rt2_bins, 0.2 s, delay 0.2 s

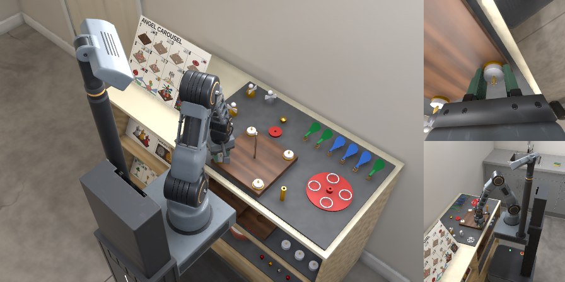R 339 120 55, -1 0 -100, -91 41 1, 34. Base. Camera -457 -639 1421, 46 46 -76, 69 -72 -2

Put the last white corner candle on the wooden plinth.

0 128 128 128 128 128 128 132 128 128 128
